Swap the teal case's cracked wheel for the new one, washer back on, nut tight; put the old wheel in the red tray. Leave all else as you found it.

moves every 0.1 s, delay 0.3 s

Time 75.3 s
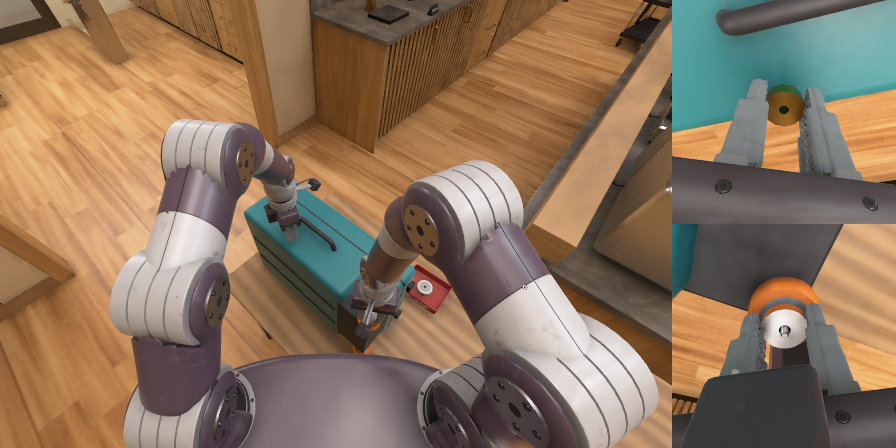C553 R523684320500600500599500483033e533560300 L471672372500600500541500409026e464564324

R500500499500500500513
hold
hold
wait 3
R501498499
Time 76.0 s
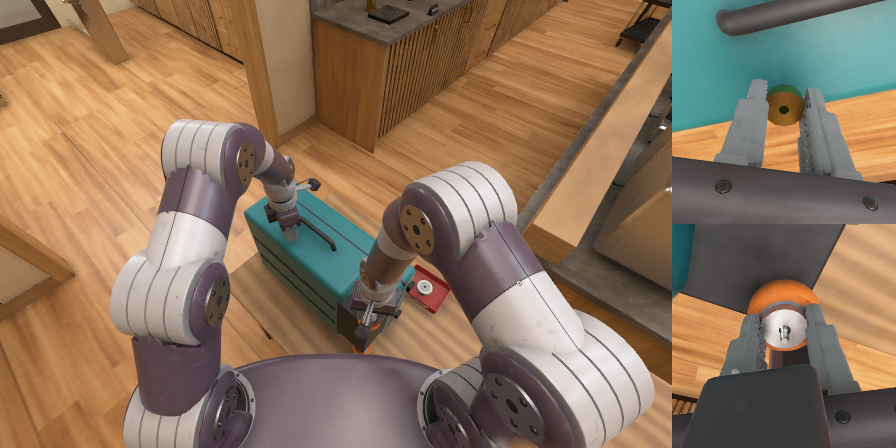C553 R523685320500600500599500483033e532561301 L471672372500600500541500409026e464564324

R501491499
R501484500500500500503 L501499498
R504477503 L505498493
R509475509500500500508 L512498486
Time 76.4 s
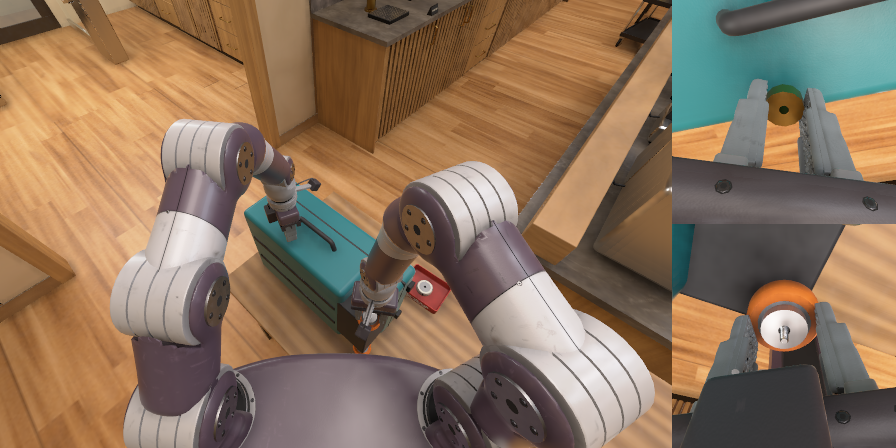C553 R523684320500600500599500483046e532561300 L471672372500600500540500409026e464564324

R520481519 L521498477
R531489529500500500510 L528498469
R537493536 L534498463
R539493539500500499508 L537499460
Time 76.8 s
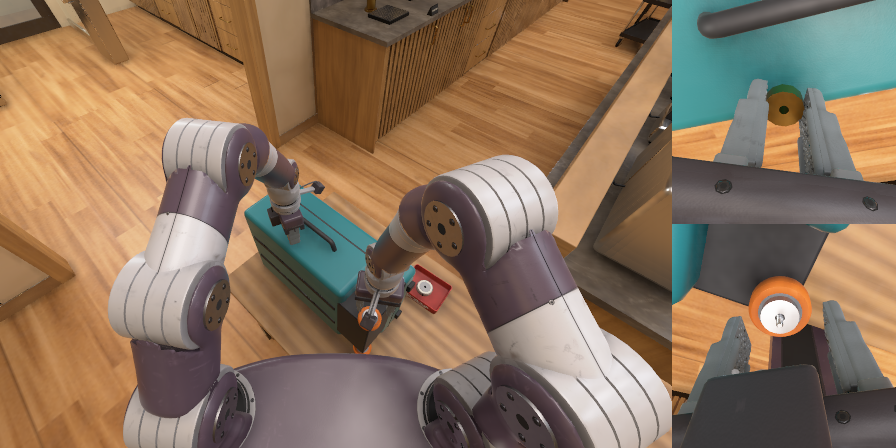C553 R526675323500600500599500483057e536555296 L474672368500600500541500409026e466563323

R539493538 L538500458
R539492538500500499510 L538501457
R539492538 L538503456
R538493538501500499506 L538503457
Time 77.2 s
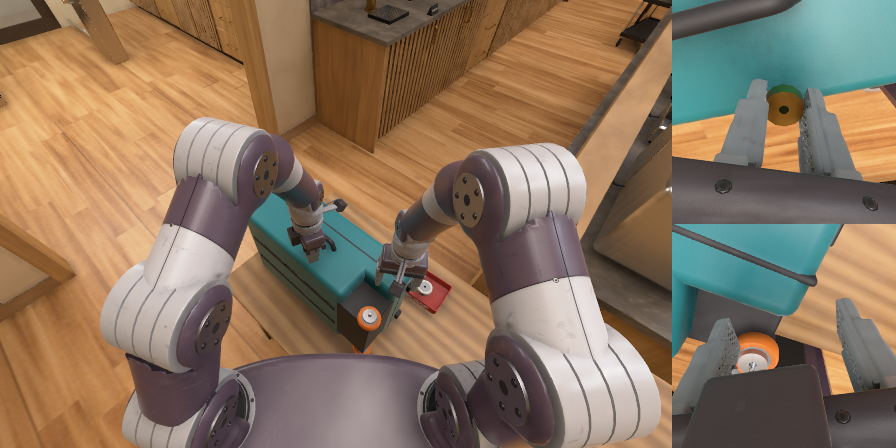C553 R541672338499600499599501483075e544555302 L488672353499600501540501409026e473559315

R535494534 L539504458
R530495529501500499503 L538504458
R522496522 L535504462
R515497515 L530504466
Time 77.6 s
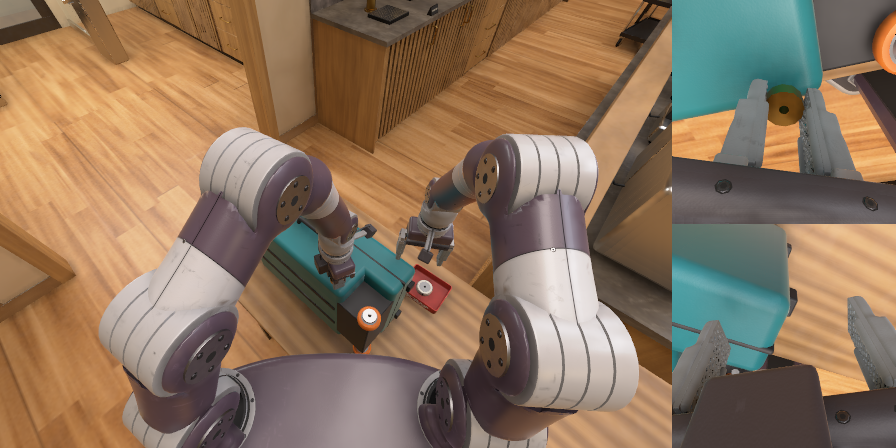C553 R556669354499600499599501483091e552558309 L504673336499600501540501409026e483556307

R507498507 L522503475
L514502483
L507500491
hold
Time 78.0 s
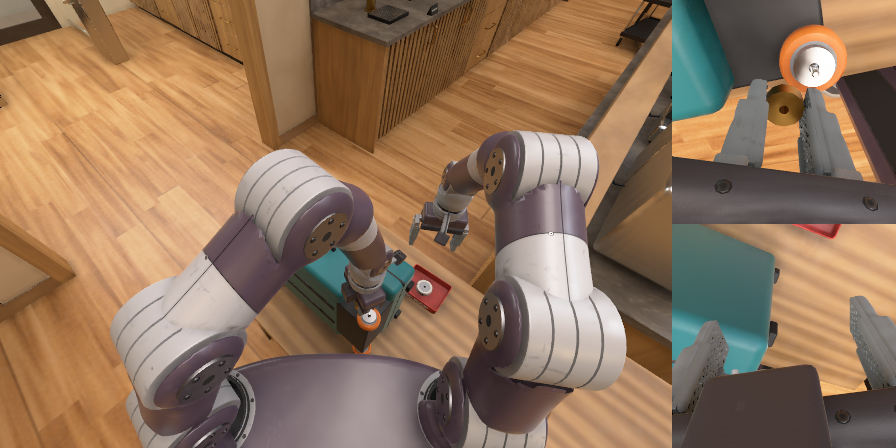C553 R565668362499600500599501483094e557561314 L518675321499600501540501409026e492557299

hold
hold
hold
hold
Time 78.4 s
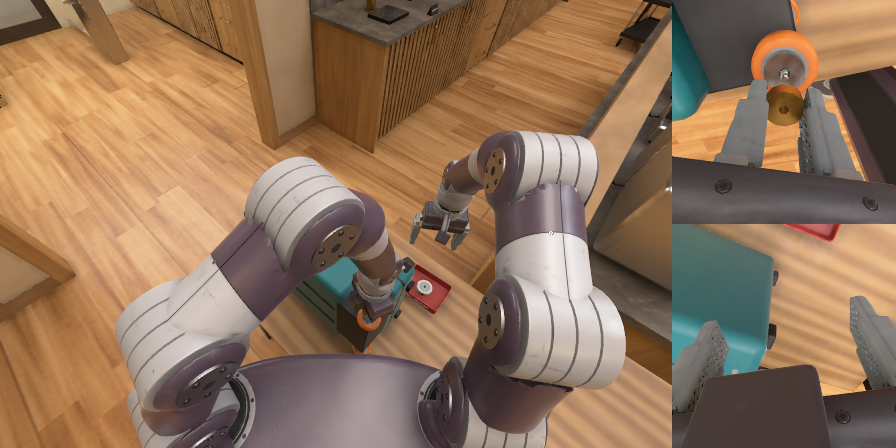C553 R565668363500600500599500483094e557561315 L521676319500600500540500409026e495558297

R498498499 L498499499
hold
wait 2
L502502500
L504505501
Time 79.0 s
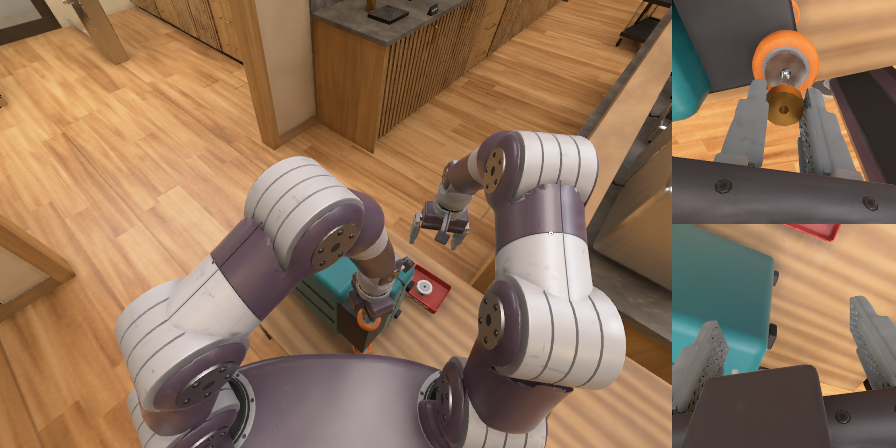C553 R565668363500600500599500483094e557561314 L521676319500600500541500409026e495557297

L504506501
L503505501500500500500
hold
hold
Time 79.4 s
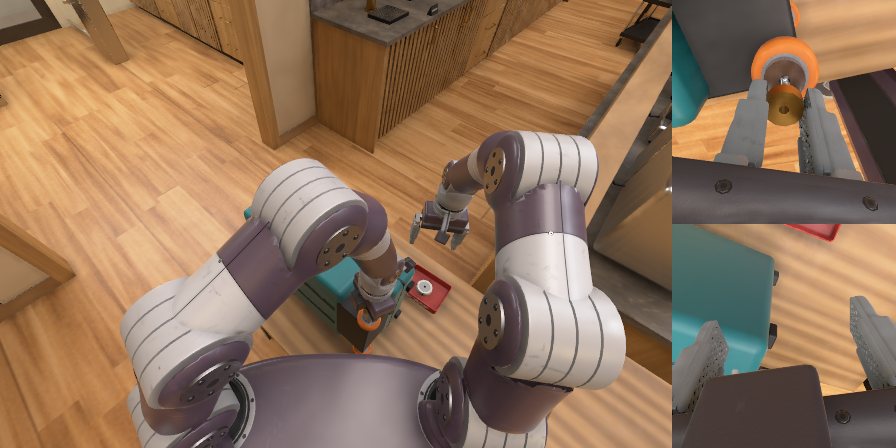C553 R565668363500600500599500483094e557561314 L522677319500600500540500409026e496559298

hold
hold
L499501499
L499503499
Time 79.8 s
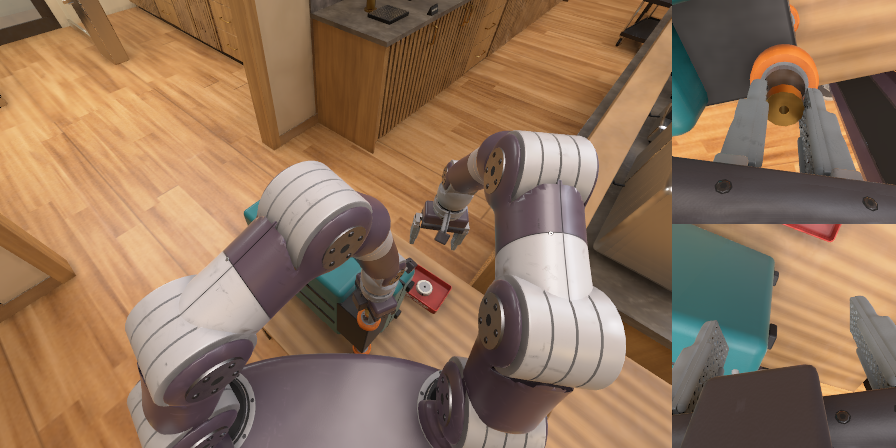C553 R565668363500600500599500483094e557561314 L523678320500600500541500409026e497560298

L499504499
L499504499
L499504499
L499504499
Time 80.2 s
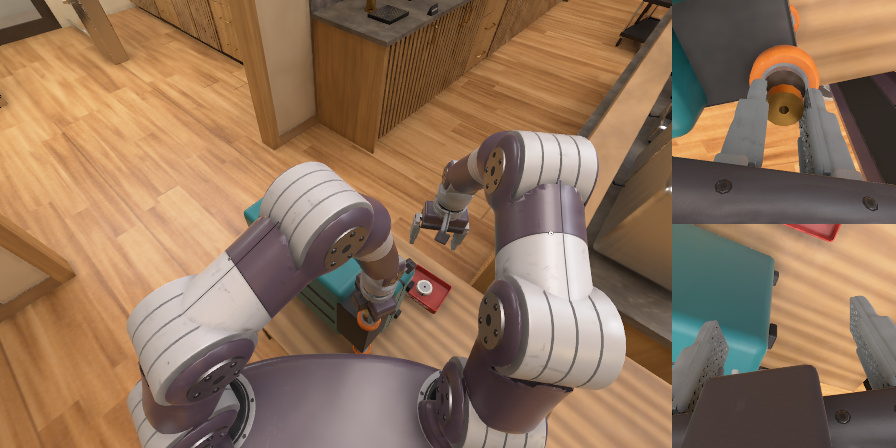C553 R565668363500600500599500483094e557561314 L523679320500600500541500409026e498561299

hold
L499500499
hold
hold
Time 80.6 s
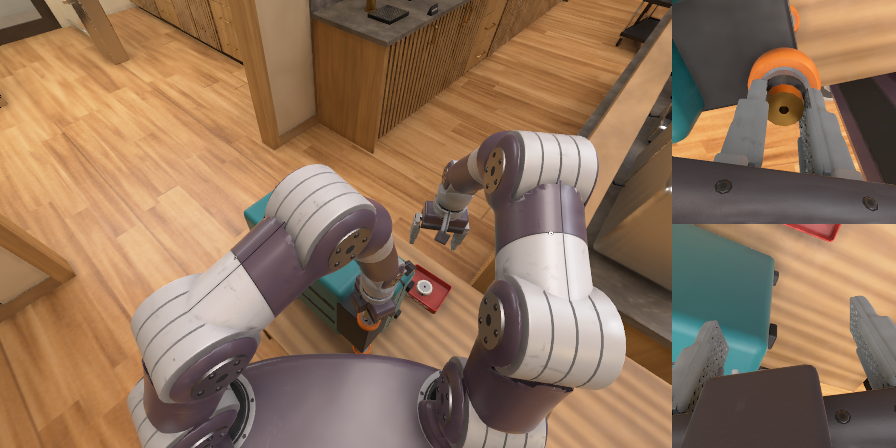C553 R565668363500600500599500483094e557561314 L523681320500600500541500409026e498562299

L499500499500523500500
L499500499500546500500
L499500499500556500500
L499500499500556500500
L499500499500557499500
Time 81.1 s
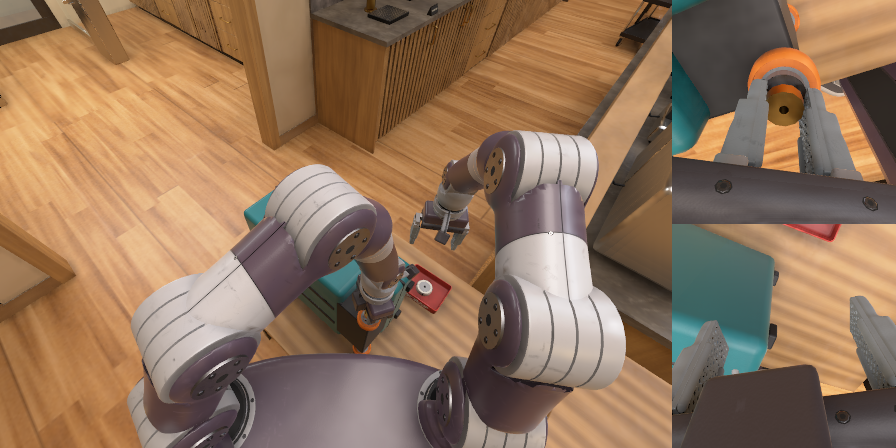C553 R565668363500600500599500483094e557561314 L523681320499600500520500402026e498562299

L499500499500557500500
L499500499500557500500
L499500499499556500500
L499500499499556500500
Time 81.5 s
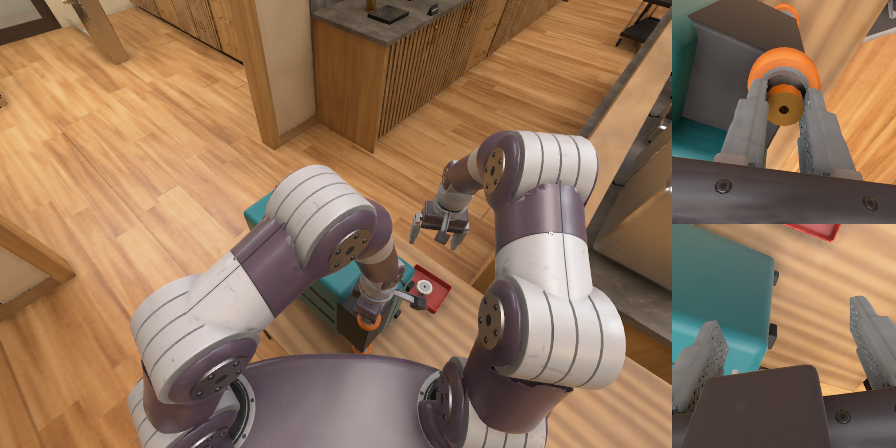C553 R565668363500600500599500483094e557561314 L523681320500600500442500418026e499562299

L499500499499557500500
L499500499500557500500
L499500499500557500500
L499500499499557500500
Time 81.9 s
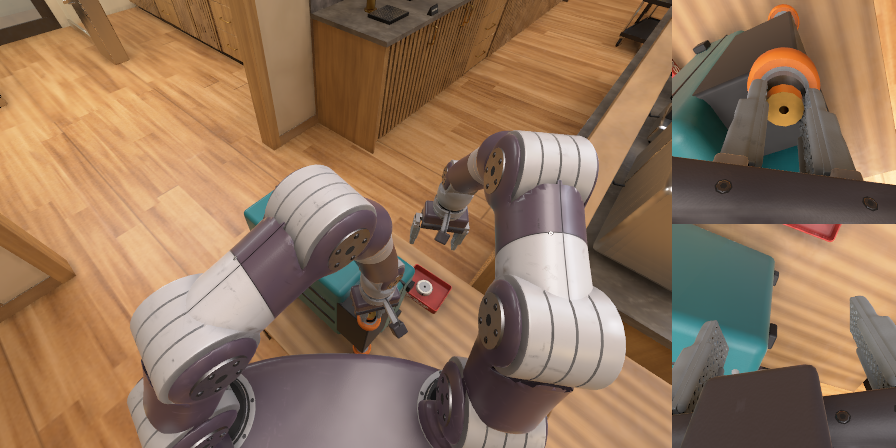C553 R565668363500600500599500483094e557561315 L523681320500600501401500486026e499562299

L499500499499556500500
L499500499500556500500
L499500499500557500500
L499500499500557500500
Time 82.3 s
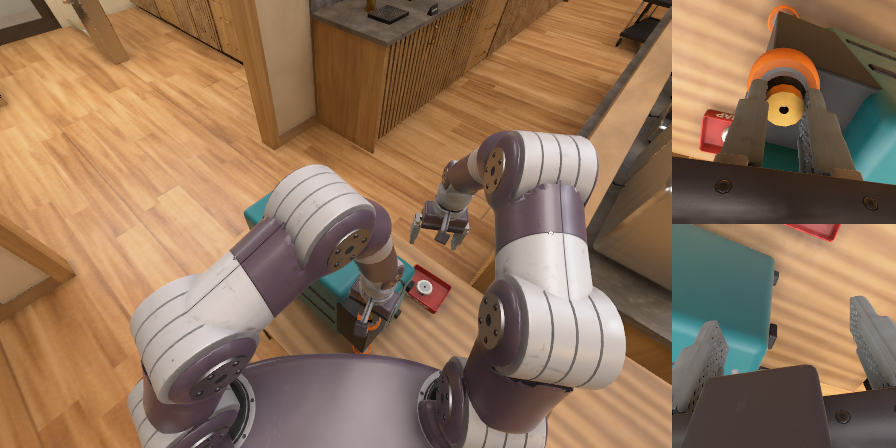C553 R565668363500600500599500483094e557561314 L523681320500600500423500563026e498562299

L499500499500557500500
L499500499499557500500
L499500499499556500500
L499500499499556500500
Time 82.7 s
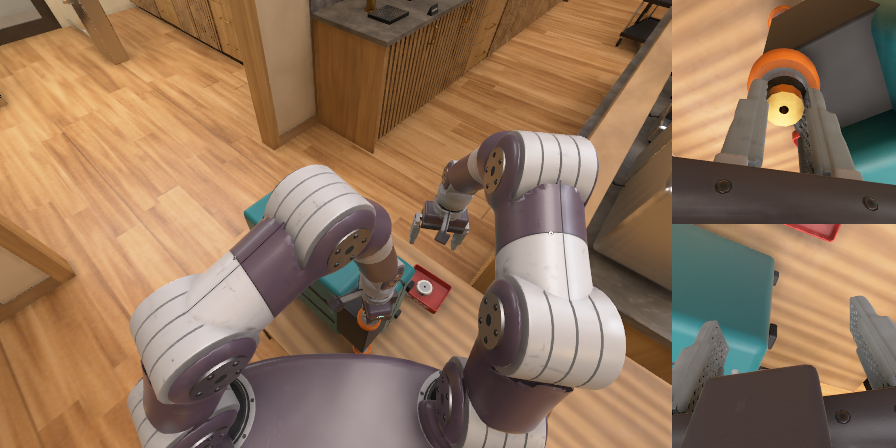C553 R565668363500600500599500483094e557561314 L523681320500600500493500600026e498562299

L499500499500557500500
L499500499499557500500
L499500499499557500500
L499500499500556500500
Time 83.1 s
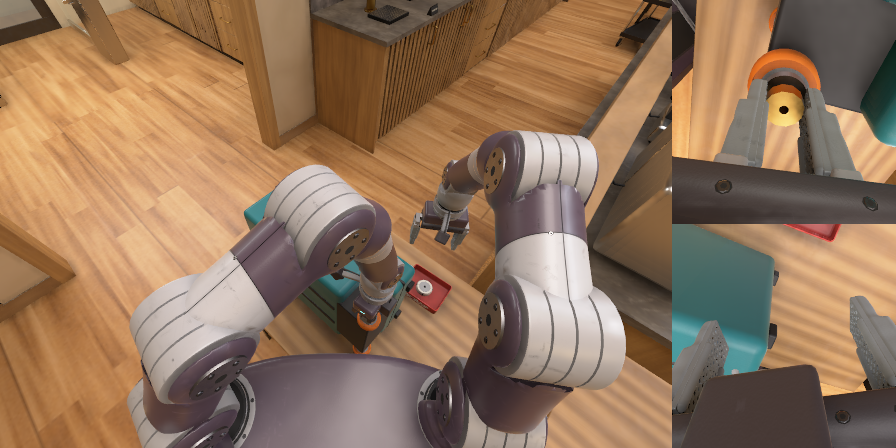C553 R565668363500600500599500483094e557561315 L523681320500600500568500573026e498562299

L499500499500556500500
L499500499500557500500
L499500499500553500500
L499500499499534500500
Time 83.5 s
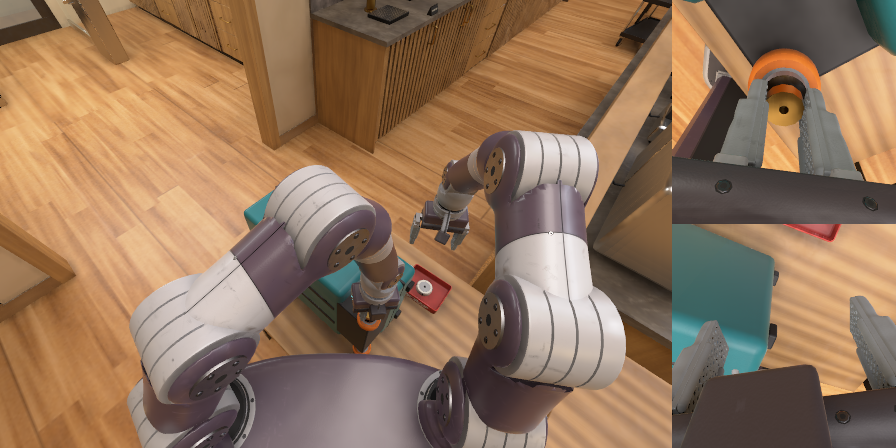C553 R565668363500600500599500483094e557561314 L523681320500600500600500500026e498562299

hold
L499500499500502500500
hold
hold
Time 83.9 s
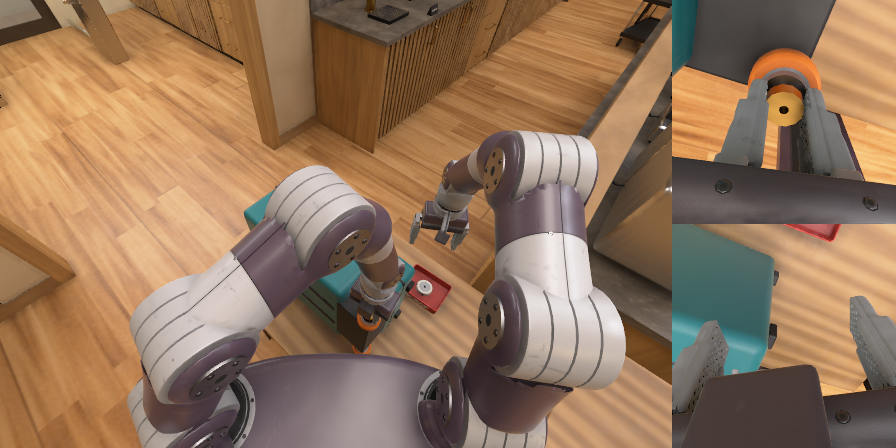C553 R565668363500600500599500483094e557561314 L523681320500600500582500443026e498562299

L499500499500500500510
L499500499500500500509
hold
hold
L499499499500496500500
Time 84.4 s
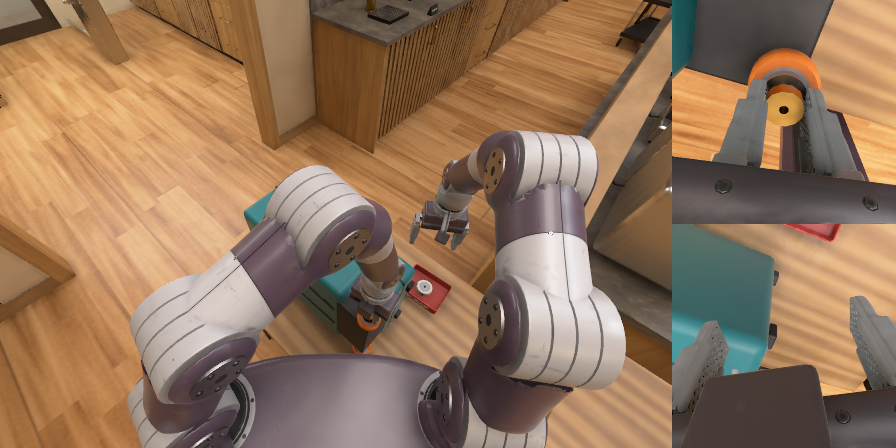C553 R565668363500600500599500483094e557561314 L523681320499600500582500442037e498562299

L499499499500478500500
L499500499501458500500
L499500499501446500500
L499499499500444500500
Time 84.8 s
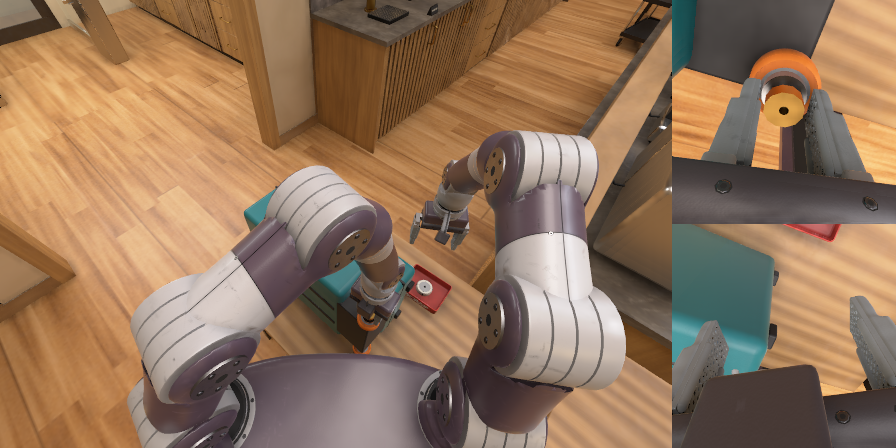C553 R565668363500600500599500483094e557561314 L523682320499600500583500444035e499563299

L499499499500444500500
L499499499501445500500
L499499499501445500500
L499499499500444500500
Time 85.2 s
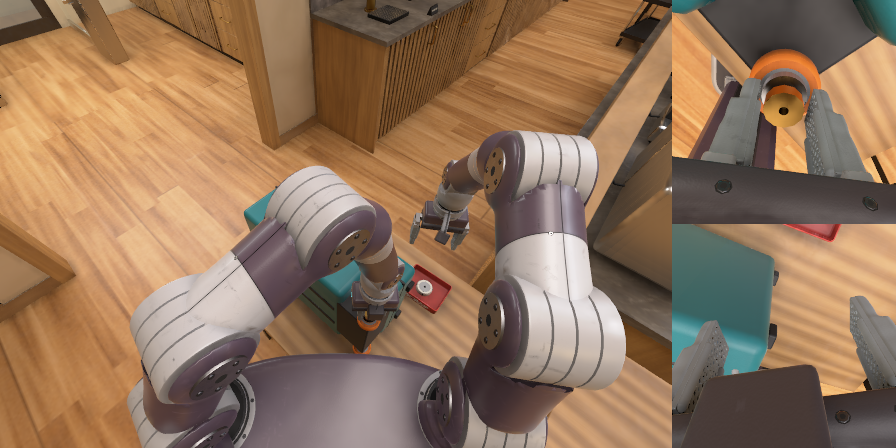C553 R565668363500600500599500483094e557561314 L523682320500600499600500510035e498563299

L499499499500444500500
L499500499500445500500
L499500499500445500500
L499499499500444500500
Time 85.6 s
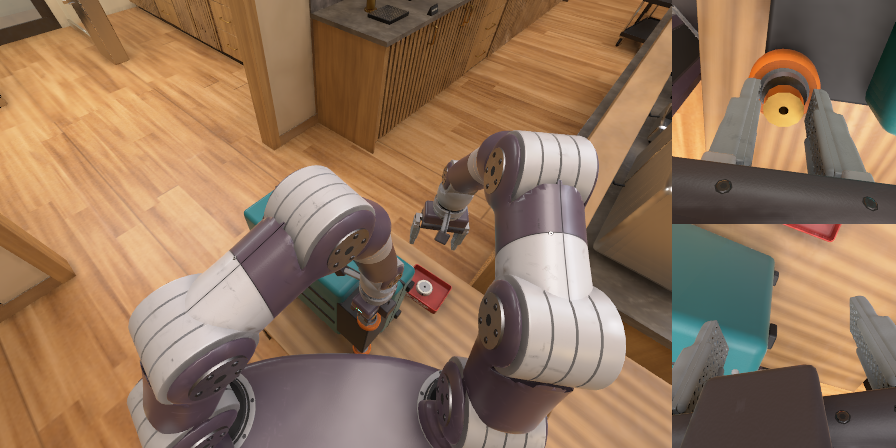C553 R565668363500600500599500483094e557561314 L523682320500600500562500579035e498562299

L499499499500444500500
L499499499500445500500
L499499499500445501500
L499499499500444501500
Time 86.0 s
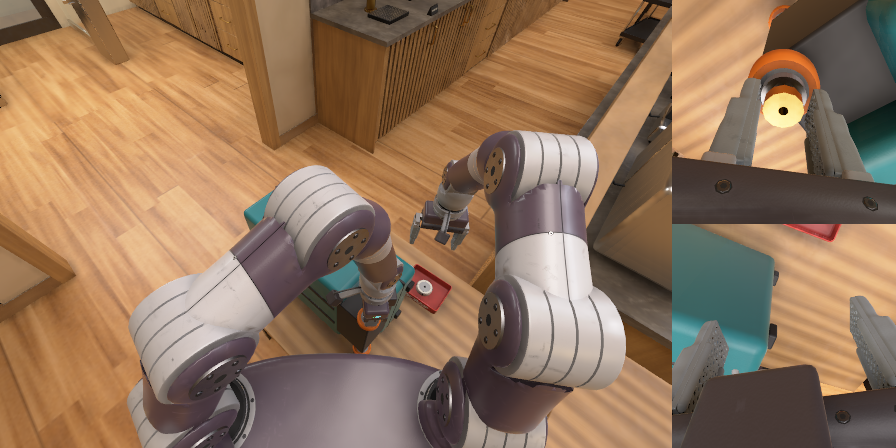C553 R565668363500600500599500483094e557561314 L523682320501600500486500599035e498562299

L499500499501444500500
L499500499501444500500
L499499499500445500500
L499499499500445500500
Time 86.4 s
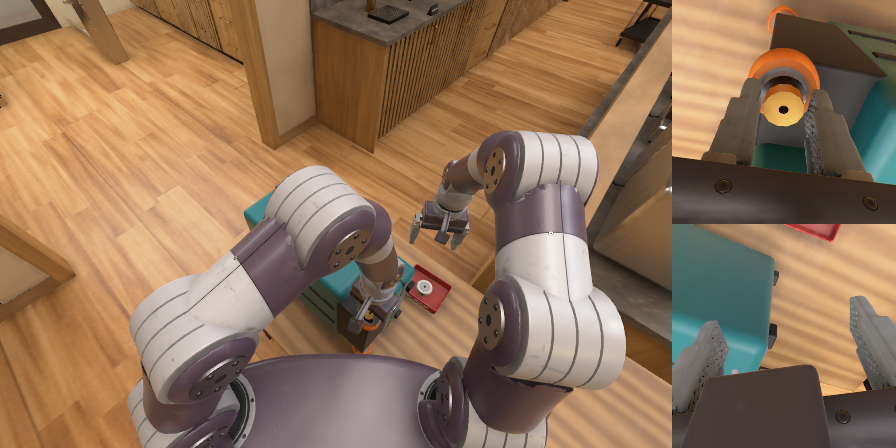C553 R565668363500600500599500483094e557561314 L523682320500600500419500559035e498562299

L499499499501444500500
L499499499501444500500
L499499499501445500500
L499499499500445500500
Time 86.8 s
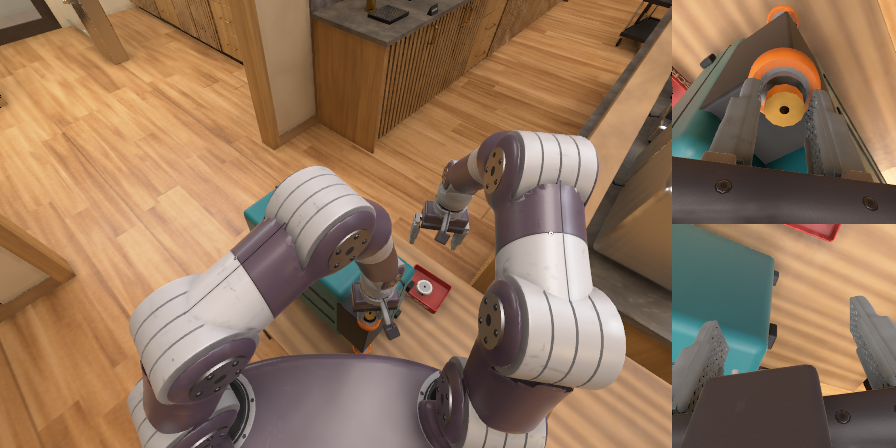C553 R565668363500600500599500483094e557561314 L523682320500600500402500483035e498563299

L499499499500444500500
L499500499501448500500
L499500499501467500500
hold
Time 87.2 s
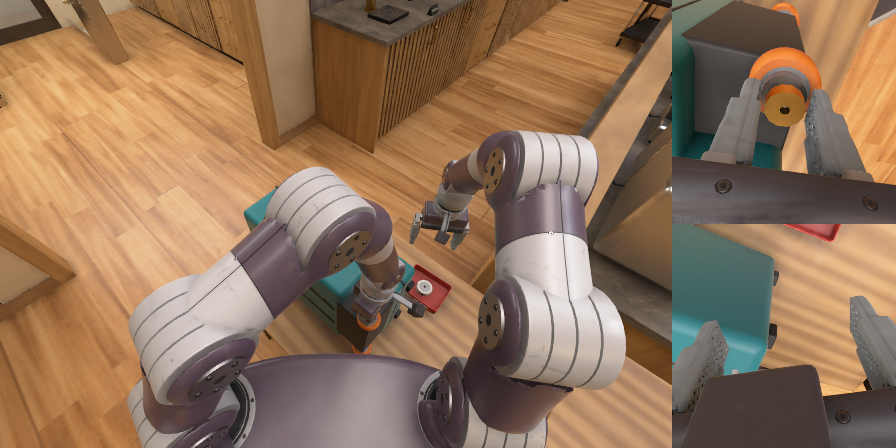C553 R565668363500600500599500483094e557561314 L523682320499600500444500417035e498563299

L499499499500498499500
L499499498500500500465
L499499499500500500500
L499499499
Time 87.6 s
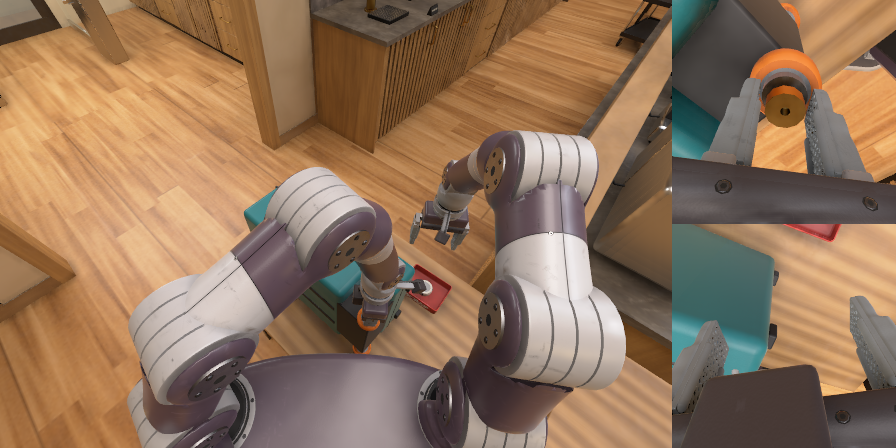C553 R565668363500600500599500483094e557561314 L523682320499600500491500400035e498563299

hold
hold
hold
L499499499500504500500
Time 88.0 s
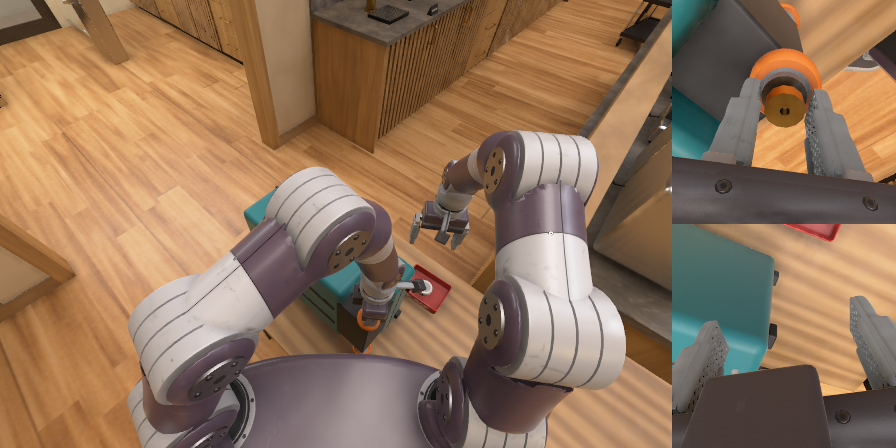C553 R565668363500600500599500483094e557561314 L523682320500600500491500400035e498563299

L499499499500522500500
L499499499500543500500
L499499499500554500500
L499499499500555499500
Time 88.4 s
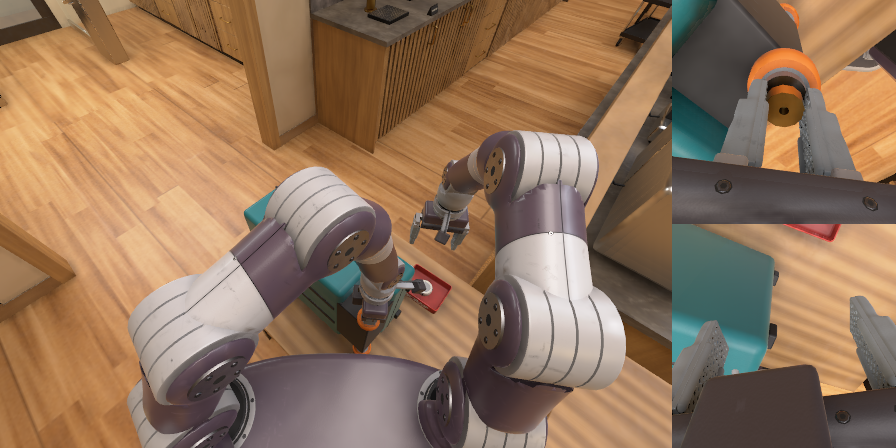C553 R565668363500600500599500483094e557561314 L523682320500600500489500401026e498563299

L499499499500555499500
L499499499500556500500
L499499499500556500500
L499499499499556500500
